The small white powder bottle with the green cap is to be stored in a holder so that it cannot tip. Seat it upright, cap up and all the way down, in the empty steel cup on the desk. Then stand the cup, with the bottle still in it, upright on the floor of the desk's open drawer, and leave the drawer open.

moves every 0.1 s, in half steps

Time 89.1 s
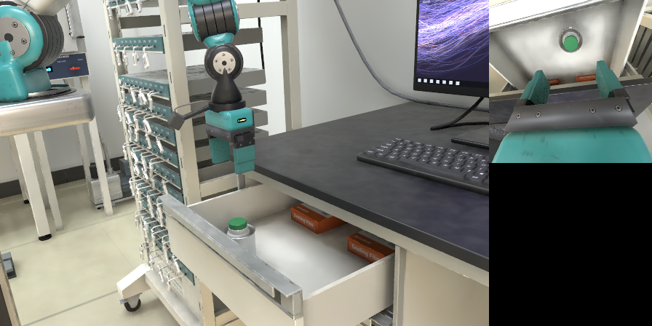C518 R488569451500600500446500584079e470443449

hold
hold
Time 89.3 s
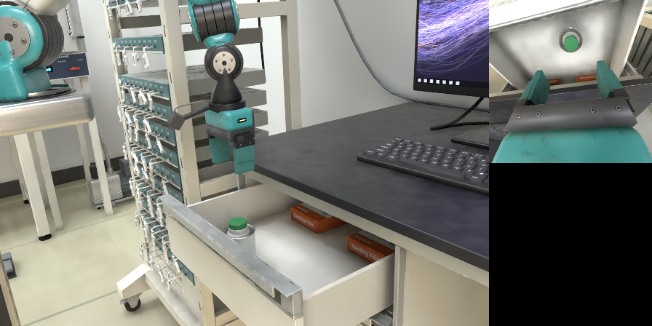C518 R488569451500600500446500584079e470443449

hold
hold
hold
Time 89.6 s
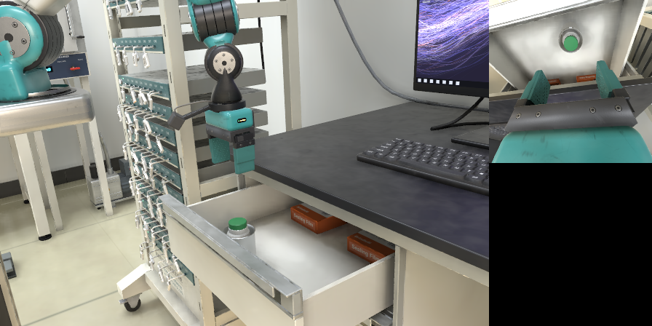C518 R488569451500600500446500584079e470443449

hold
